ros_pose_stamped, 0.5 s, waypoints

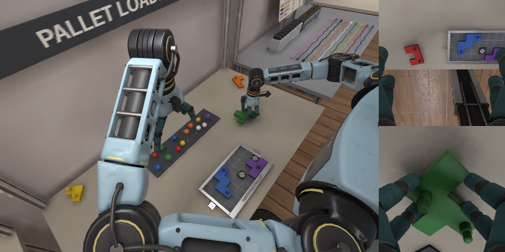R 467 -309 899, 0 0 -100, -80 61 0, 45, tips 19 -30 130, 19 31 131, -19 31 131, -19 -31 131. L 443 195 1263, 0 0 -100, 0 -100 0, 112, tips 19 66 131, 19 -66 131, -19 -66 131, -19 66 131. Base. Camera 157 377 1651, 49 -42 -76, -72 -69 -8
right_pose: {position: {x: 0.4666, y: -0.3085, z: 0.8989}, orientation: {x: -0.444, y: 0.896, z: 0.000, w: 0.001}}
right_gripper: {position: 0.0449}
right_thumb: {thumb_x: 0.0193, thumb_y: -0.0300, thumb_z: 0.1298}
right_index: {index_x: 0.0186, index_y: 0.0311, index_z: 0.1309}
right_middle: {middle_x: -0.0186, middle_y: 0.0307, middle_z: 0.1307}
right_ring: {ring_x: -0.0186, ring_y: -0.0307, ring_z: 0.1307}
left_pose: {position: {x: 0.4426, y: 0.1948, z: 1.2627}, orientation: {x: -1.000, y: 0.000, z: 0.001, w: 0.001}}
left_gripper: {position: 0.1117}
left_thumb: {thumb_x: 0.0186, thumb_y: 0.0661, thumb_z: 0.1310}
left_index: {index_x: 0.0186, index_y: -0.0661, index_z: 0.1310}
left_middle: {middle_x: -0.0186, middle_y: -0.0661, middle_z: 0.1310}
left_ring: {ring_x: -0.0186, ring_y: 0.0662, ring_z: 0.1310}
base: {forward: 0.0000, left: 0.0000, turn_left: 0.000}

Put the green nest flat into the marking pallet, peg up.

right_pose: {position: {x: 0.4437, y: -0.2551, z: 0.9511}, orientation: {x: -0.673, y: 0.740, z: 0.002, w: -0.002}}
right_gripper: {position: 0.0300}
right_thumb: {thumb_x: 0.0185, thumb_y: -0.0043, thumb_z: 0.1210}
right_index: {index_x: 0.0186, index_y: -0.0091, index_z: 0.1134}
right_middle: {middle_x: -0.0186, middle_y: -0.0094, middle_z: 0.1134}
right_ring: {ring_x: -0.0186, ring_y: 0.0091, ring_z: 0.1135}
left_pose: {position: {x: 0.4422, y: 0.1953, z: 1.2628}, orientation: {x: -1.000, y: 0.000, z: 0.001, w: 0.000}}
